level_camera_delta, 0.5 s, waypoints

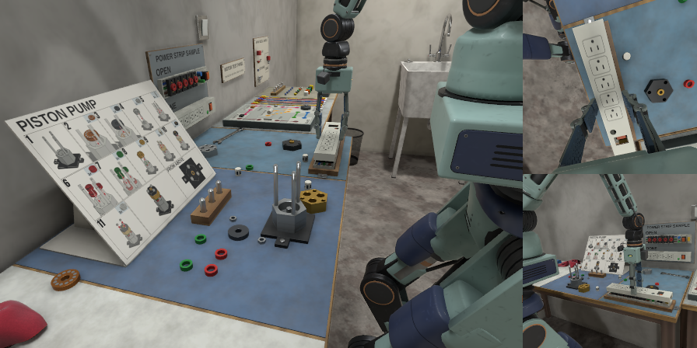R 196 299 892, 0 100 -1, -96 0 29, 53. Base. Camera 368, -1 44 90, 100 3 0

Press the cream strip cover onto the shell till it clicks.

R499511500500500500490 B500500500
